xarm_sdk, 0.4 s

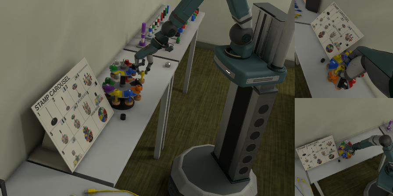R 554 -3 216, 2 8 -100, 99 -16 0, 8, tips 15 30 124, 16 61 125, 6 44 64. Base. Camera 1073 1408 1071, -31 -77 -55, -95 31 9
arm.set_servo_cartesian([553.6, -2.7, 216.1, 179.9, -4.9, 81.0])
arm.set_gripper_position(67)
arm.move_thumb(15.3, 29.9, 123.9)
arm.move_index(16.1, 61.3, 125.3)
arm.move_middle(6.3, 43.8, 64.3)
base.move(0.0, 0.0, 0.0)

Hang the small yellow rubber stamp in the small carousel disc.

arm.set_servo_cartesian([637.5, 12.9, 231.1, 179.9, -4.9, 83.0])
arm.set_gripper_position(0)
arm.move_thumb(16.1, 39.7, 121.3)
arm.move_index(17.4, 51.6, 122.3)
arm.move_middle(6.3, 44.8, 62.4)
base.move(-0.1, 0.0, 0.0)
